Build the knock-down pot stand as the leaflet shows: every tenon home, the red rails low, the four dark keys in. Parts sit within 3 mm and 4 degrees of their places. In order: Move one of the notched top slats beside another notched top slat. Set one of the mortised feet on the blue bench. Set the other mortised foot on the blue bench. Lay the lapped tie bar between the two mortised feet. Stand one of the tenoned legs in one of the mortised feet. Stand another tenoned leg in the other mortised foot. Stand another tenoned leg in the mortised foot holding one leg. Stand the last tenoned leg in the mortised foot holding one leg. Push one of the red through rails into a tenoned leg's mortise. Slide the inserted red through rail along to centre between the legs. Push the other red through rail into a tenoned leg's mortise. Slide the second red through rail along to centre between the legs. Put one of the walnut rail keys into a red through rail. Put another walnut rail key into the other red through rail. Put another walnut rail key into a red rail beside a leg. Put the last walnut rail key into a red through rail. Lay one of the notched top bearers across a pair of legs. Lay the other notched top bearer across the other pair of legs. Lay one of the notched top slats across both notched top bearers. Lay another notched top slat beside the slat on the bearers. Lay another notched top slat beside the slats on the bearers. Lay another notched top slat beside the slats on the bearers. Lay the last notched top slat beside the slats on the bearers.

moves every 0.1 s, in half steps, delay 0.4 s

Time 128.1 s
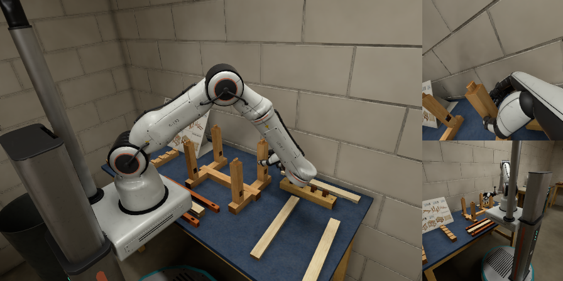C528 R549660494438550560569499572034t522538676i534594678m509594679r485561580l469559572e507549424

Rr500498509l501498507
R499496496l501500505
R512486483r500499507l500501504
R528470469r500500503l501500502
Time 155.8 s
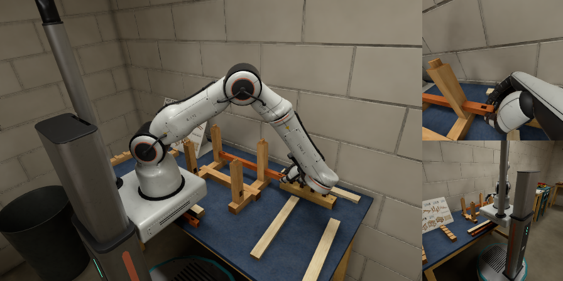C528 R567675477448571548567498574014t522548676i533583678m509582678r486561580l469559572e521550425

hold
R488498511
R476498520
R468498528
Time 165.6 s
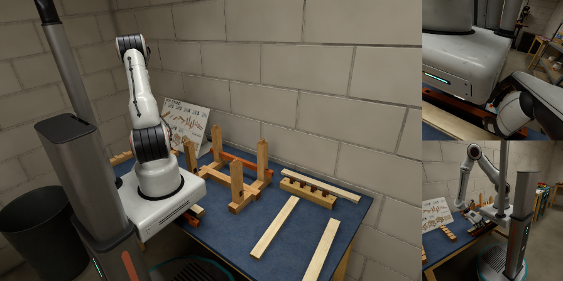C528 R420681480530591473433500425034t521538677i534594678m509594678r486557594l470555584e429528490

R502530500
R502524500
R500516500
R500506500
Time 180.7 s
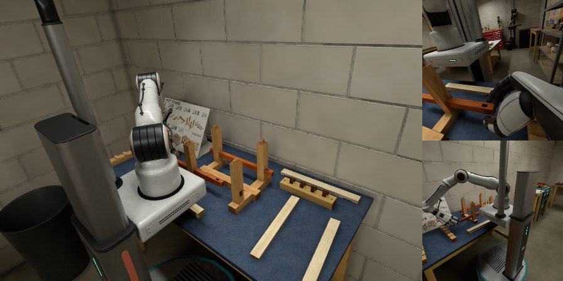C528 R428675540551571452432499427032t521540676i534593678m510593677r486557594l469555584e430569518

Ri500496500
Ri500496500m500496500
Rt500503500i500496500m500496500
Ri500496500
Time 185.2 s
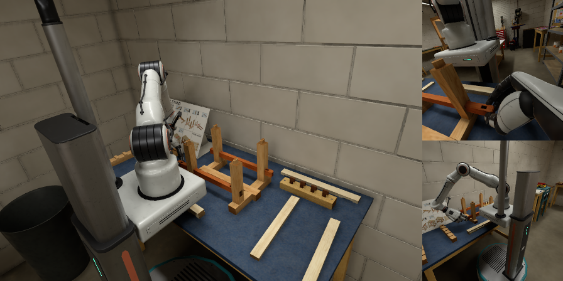C528 R444675525552571453433499426014t521548676i533583678m508583677r485561579l469559572e436556514

R523498476
R518498481
hold
hold
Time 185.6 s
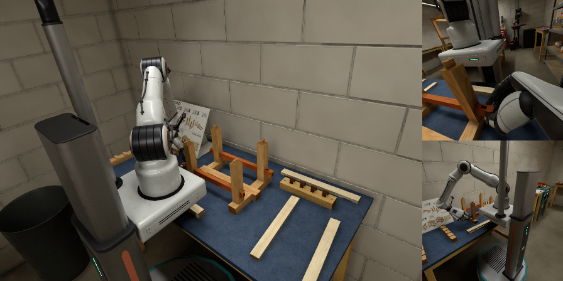C528 R450674519552571452433499426014t521548676i533583678m508583677r485561579l469559572e440553512

hold
hold
Rt502526491i498485494m500488494
Rt500509497i499495498m500496498
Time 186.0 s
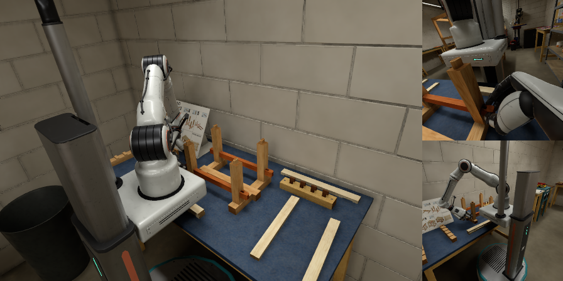C528 R454674516552571452433499426014t521548676i533583678m508583677r485561579l469559572e442551511

Rt500499500i500501500m500501500
Rt500499500i500501500
Rt500499500i500502500m500502500
R501500498t500499500i500502500m500502500
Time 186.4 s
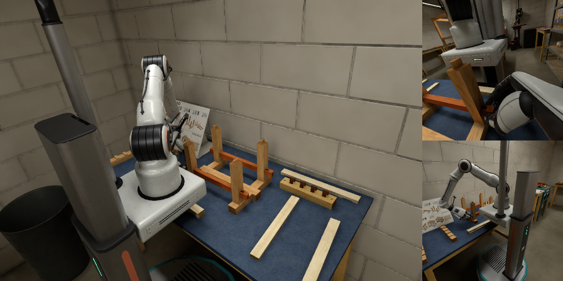C528 R453674516552571452433499426014t521548676i533583678m509583677r485561579l469559572e442551511

Rt500495500i500507500m500506500r500499502l500499502
Rt500492500i500509500m500508500r501496504
Rt500494500i500507500m500507500r500498508l501497507
Rt500498500r500499506l501499504
Rr500500504l502497505
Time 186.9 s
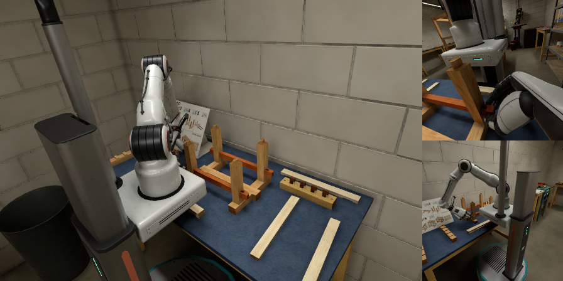C528 R453675516552571452433499426020t521545676i533586678m509586678r485561580l469559572e442551511

Rr500500503l501498504
Rr500500503l501498504
Rr500500503
Rr500500503l500501502
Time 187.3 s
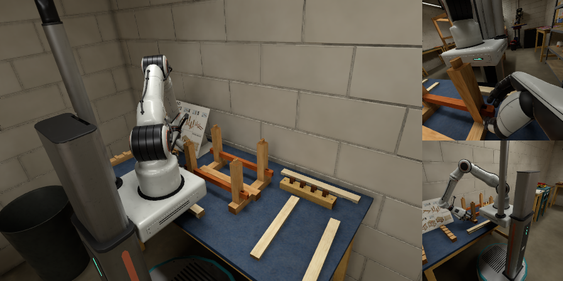C528 R453675516552571452433499426035t521538676i533594678m509594678r486558587l469557578e442551511

R498494499r500500503
R488480509l500501502
R476462520
R470440519500504500500
R471422509500510500500
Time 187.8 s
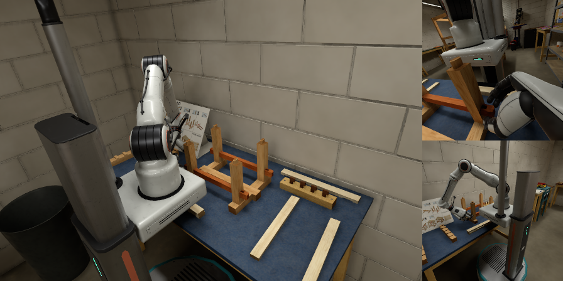C528 R453675516552571452433499426034t521539676i533594678m509594678r486557592l470554583e442551511

R479406497502514500500
R487400487500518500500
R492396481500522502500
R497396478500526502500
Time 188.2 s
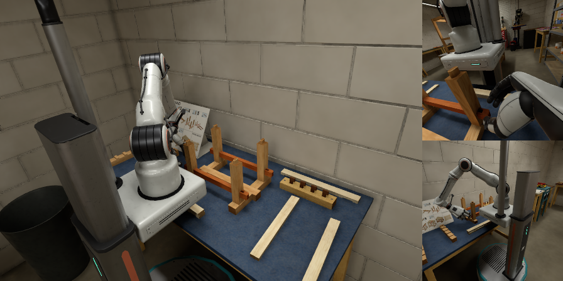C528 R449667519551571452433499426034t521539676i533594678m509594678r486558594l469555585e440547509

R502396475500528502500
R508396473499530502500
R517404469499532502500
R530414468499536504500
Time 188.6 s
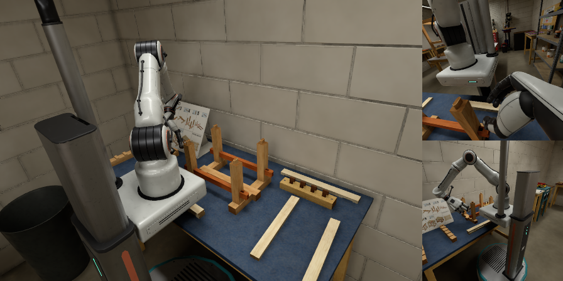C528 R445646518545573448424500435034t521539676i533594678m509594678r486558594l469555585e442534499

R541428466497538505500
R549440466497538505500
R554454467497536507500
R560462465497536507500
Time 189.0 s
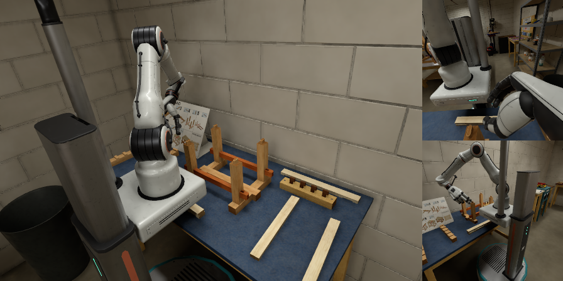C528 R445624513531575442412499452034t521539676i533595678m509594678r486558594l469555585e447521484

R564470466497536505500
R566474466497536505500
R567480464499536504500
R567484464499534504500
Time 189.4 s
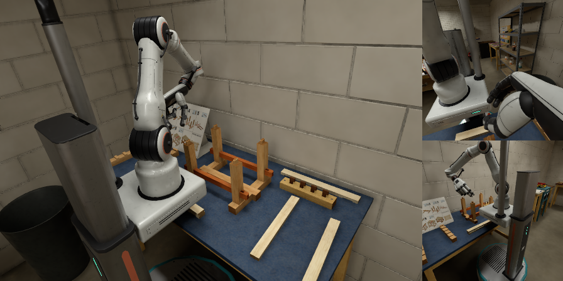C528 R454611506511577437403495477034t521539676i533595678m509594678r486558594l469555585e455515471

R568488466499534502500
R568492467500534502500
R570496465500534502500
R569498463500534502500
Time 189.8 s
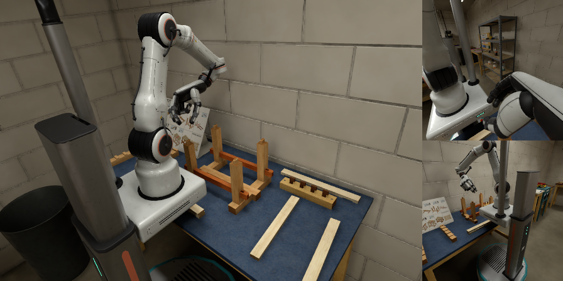C528 R466605499489577437401490505034t521539676i533595678m509594678r486558594l469555585e461512463

R570502465502534500500
R568504466501534498500
R568506466501534498500
R568510467501534498500
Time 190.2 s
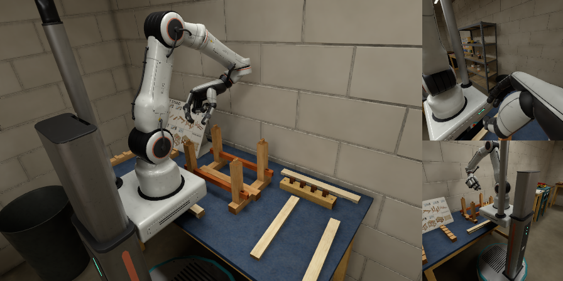C528 R480603493470576443406487532034t521539676i533595678m509594678r486558594l469555585e468512458

R568512467500532498500
R568514467499534496500
R568518467501534494500
R569520469501534494500
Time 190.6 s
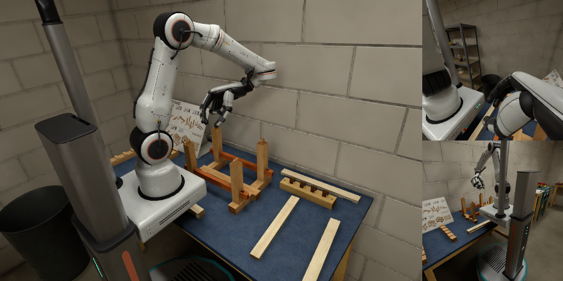C528 R495604486455577454418486556034t521539676i533595678m509594678r486558594l469555585e475513453

R567522470501534494500
R569524471499534494500
R569526471499534494500
R570528473498532492500
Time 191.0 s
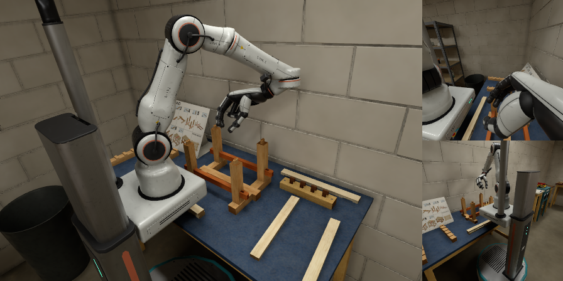C528 R510607480445577468436486576034t521539676i533595678m509594678r486558594l469555585e483516448

R572532473498534490500
R572534473498534490500
R574536474496534491500
R575538476496536491500
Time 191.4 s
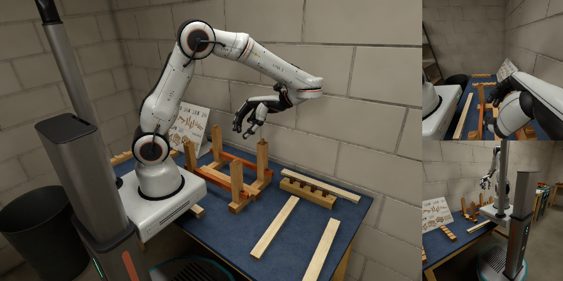C528 R525613475440578483459488590034t521539676i533595678m509594678r486558594l469555585e491520442

R575542476496536491500
R577542476496534491500
R579546477496534491500
R579548479494534491500
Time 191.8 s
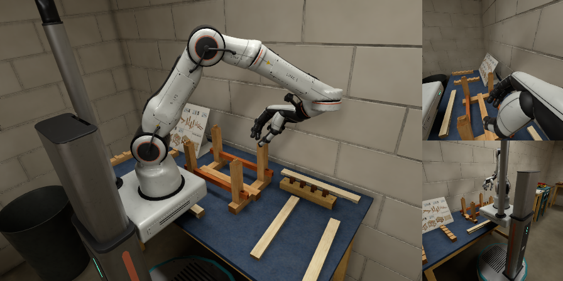C528 R541620470441581497483491598034t521539676i533595678m509594678r486558594l469555585e498524436

R581550479493536489500
R582552481493536489500
R583554478493534489500
R584556480492534492500
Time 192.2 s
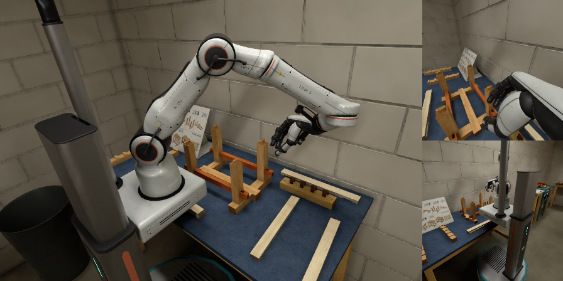C528 R558630465445583511509494599034t521539676i533595678m509594678r486558594l469555585e505530430

R582556483492534492500
R578558484494532491500
R576560484493530489500
R571558487494528491500
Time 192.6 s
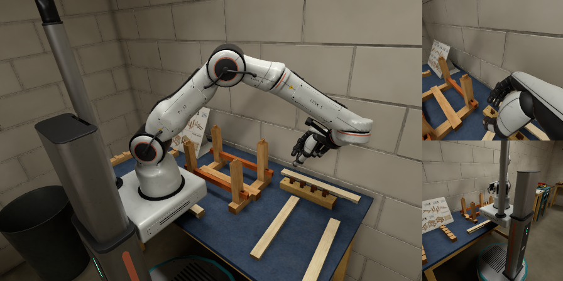C528 R577641461453586520535497594034t521539676i533595678m509594678r486558594l469555585e512537426

R562556492494524491500
R550556494494518493500
R534554498495514495500
R521552501497508495500
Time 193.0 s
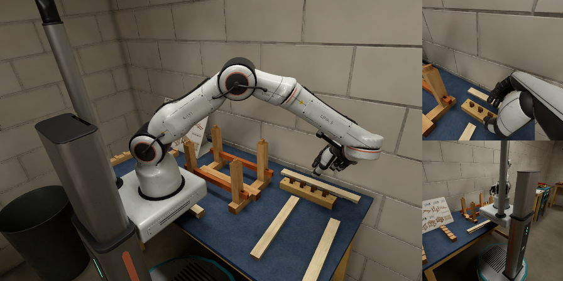C528 R595654457461588527556499583034t521539676i533595678m509594678r486558594l469555585e518546422

R509546502
R503540503
R499522502
hold
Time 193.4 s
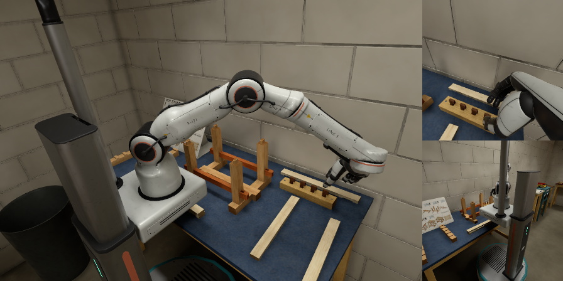C528 R607667455467590529568501574034t521539676i533595678m509594678r486558594l469555585e523555421

R498498500
hold
Rt509503501i497495500m497492501r500494498l502496499
Rm497486494
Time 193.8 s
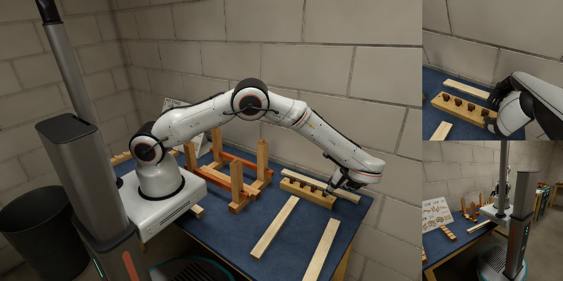C528 R608675455469590529568500573034t521539676i533595678m509594678r486558594l469555585e525560421

Rm499486494r500494498l502496500
Rm501486493r500496501l502498502
Rm501487492r500496502l502498502
Rm500487492r500497502l502498503
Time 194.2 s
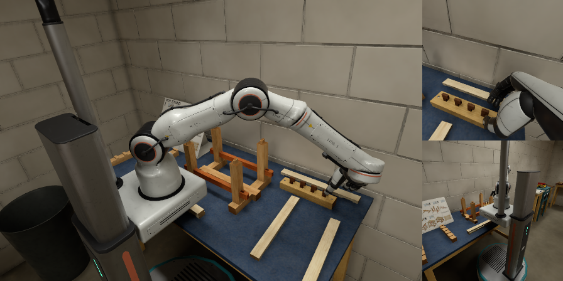C528 R608675455469591529568500573033t523539676i532594678m508592678r486556593l470554585e525560421

Rm500488492r500498501l502498503
Rm500488491l502499502
Rm500489491r500499500
Rm500489490
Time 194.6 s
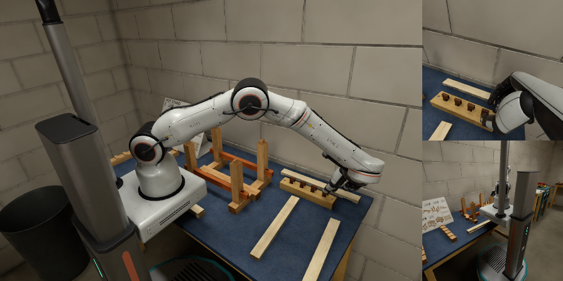C528 R608675455469591529568500573018t530541677i530590678m507572669r486549594l471550586e525560421

Rm501490490
Rm501490489
Rm501491489
Rm500494491
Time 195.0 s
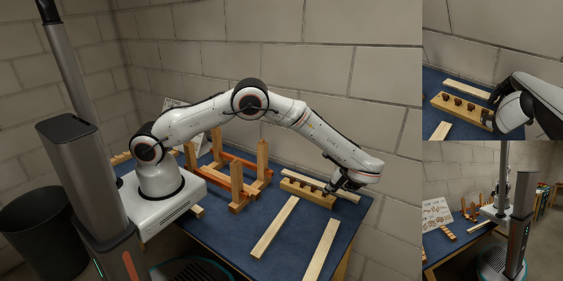C528 R608675455469591529568500573010t530542677i530590678m507557657r487547596l472547588e525560421

Rm500497493
R496496501m500499495
R494496501m500500495
Rm500500495
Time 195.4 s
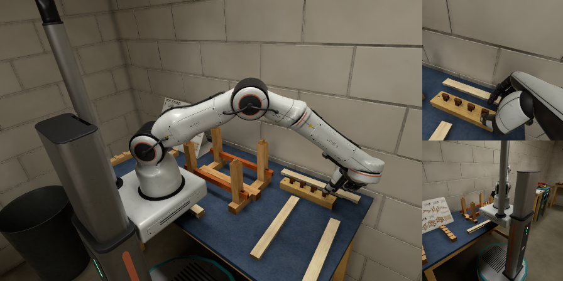C528 R608675455469591529568500573004t530542677i530590678m508543643r487547596l472547588e525560421

Rm500500495
Rm500500495
Rm500500495
R499504502m500501495
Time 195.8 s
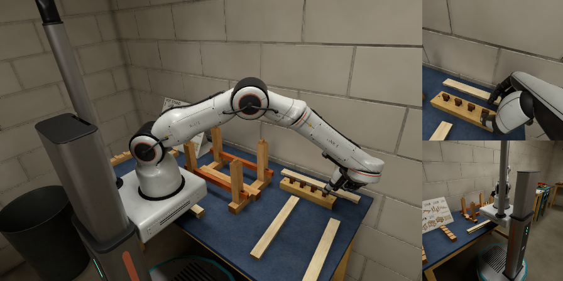C528 R608675455469591529568500573002t530541677i530590678m508540635r487547596l472547588e525559422

R499516504m500501496
R497524505m500501496
R498524500m500501496
R498520500m500501496
R498516500m500501496
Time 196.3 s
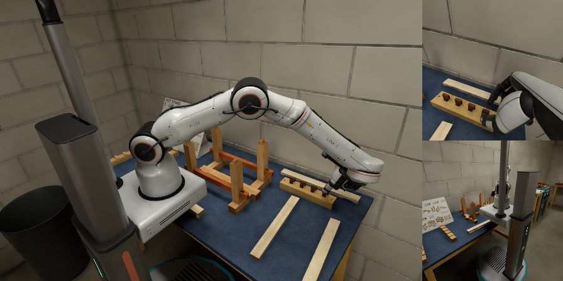C528 R608675455469591529568500573003t530541677i530590678m508541626r487547596l472547588e525559422

R498510500m500501496
Rm500501496
Rm500501496
Rm500502496
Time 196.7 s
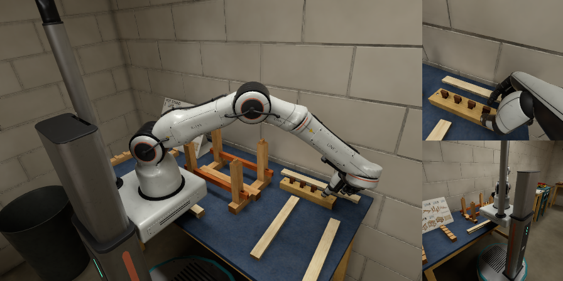C528 R608681456469590529568500573003t530541677i530590678m508542621r487547596l472547588e527563422

Rm500502496
Rt500518498i500485495m500502496
Rm500502496
Rt500515499i499485495m500502496
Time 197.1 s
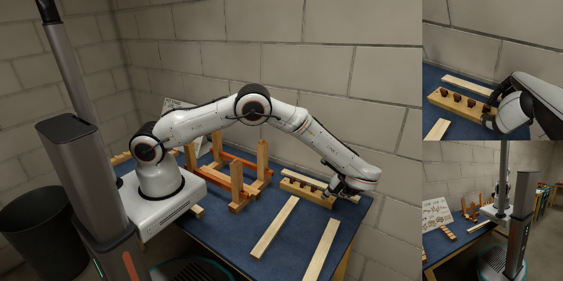C528 R608682456469591529568500573004t530541677i530590678m508544615r487547596l472547588e527564422

Rt500510499i499486494m500502496
Rt500515496m500502496
Rt500521493m500502496
Rt501526491m500502497
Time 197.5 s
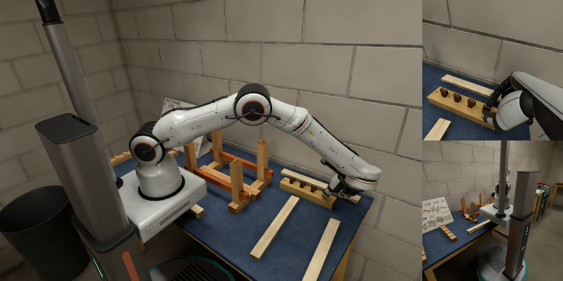C528 R608682456469591529568500573000t530553676i530579675m508546610r487547596l472547588e527564422

Rt502527489
Rt504528488
hold
hold
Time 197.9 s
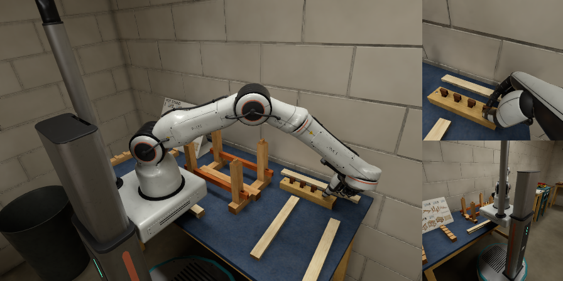C528 R608682456469591529568500573000t529554678i531577675m508549604r487547596l472547588e527564422

R498482500
R496466501
R496456501
R498456499
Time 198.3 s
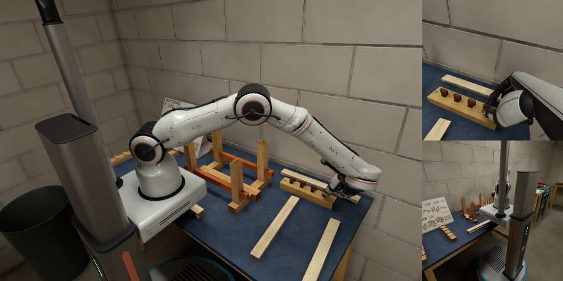C528 R608682456469591529568500573000t530558676i531581676m508550603r487547596l472547588e527564422

R498458499
R498464499
R498478500
hold
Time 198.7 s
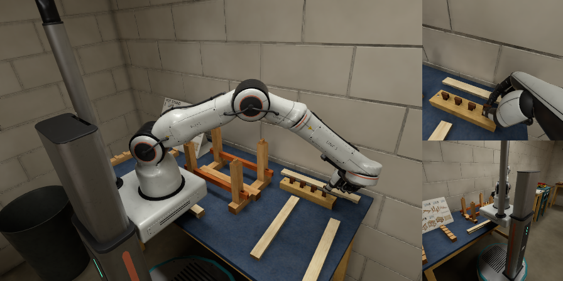C528 R608677456469591529568500573000t530558676i531581676m508550603r487547596l472547588e525560422

hold
hold
R486476503500496500500
R475452506500492502500
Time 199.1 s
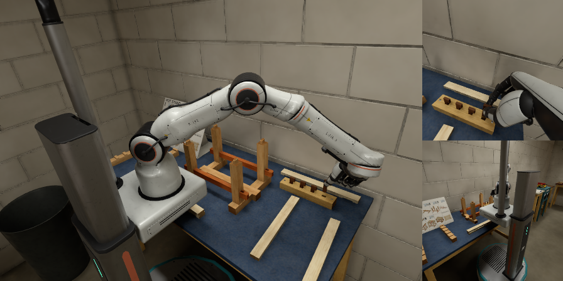C528 R608670456470591529568500573000t530558676i531582676m508550603r487547596l472547588e523556422

R457436510503484503500
R438436515503476505500
R426434517504470507500
R423432520504468509500
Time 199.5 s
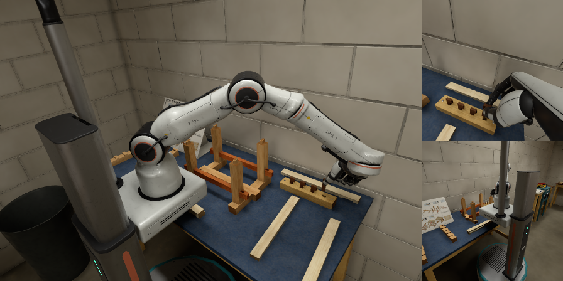C528 R606667456469591528567500574000t530558676i531582676m508550603r487547596l472547588e523555422

R421432521504468509500
R419434521506466509500
R415436522507466511500
R413436524505464511500
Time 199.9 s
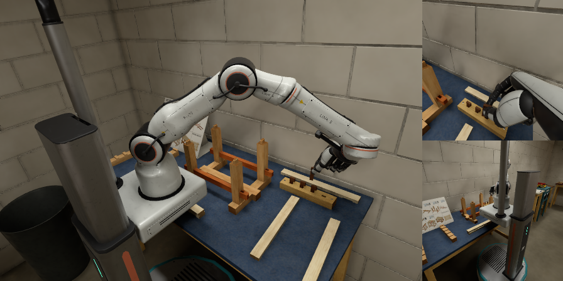C528 R593653459461589524552500585000t530558676i531582676m508550603r487547596l472547588e518545424

R415438524504464509500
R415438524506464509500
R415440524507464511500
R414444526505462511500
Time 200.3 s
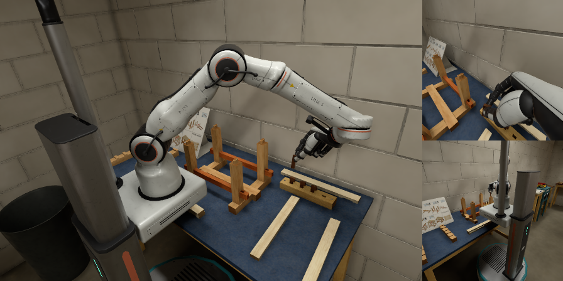C528 R575639463452586516530499595000t530558676i531582676m508550603r487547596l472547588e511536427

R414446528505462511500
R418450527506464509500
R420452525506464509500
R418454527506464509500
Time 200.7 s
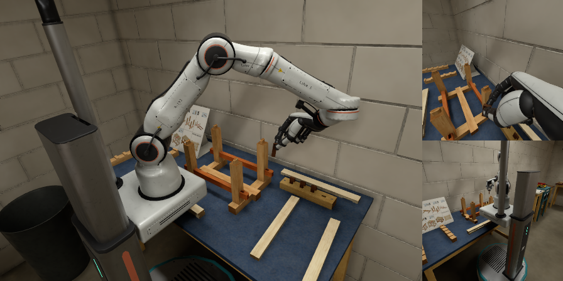C528 R557626468445584505504497600000t530558676i531582676m508550603r487547596l472547588e504529432

R419458529504464509500
R421462529504464507500
R422466529504464507500
R421468529506464507500
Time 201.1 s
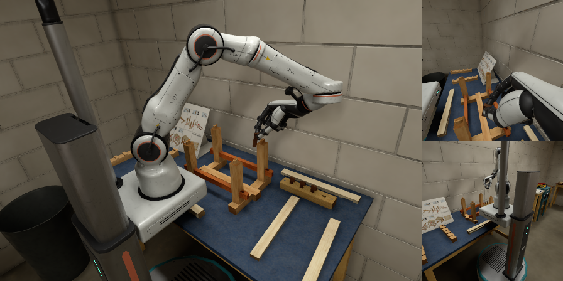C528 R539615473443582492477493597000t530558676i531582676m508550603r487547596l472547588e497523438

R421472531506464507500
R423476530504464507500
R421480531504464507500
R421484533505464505500
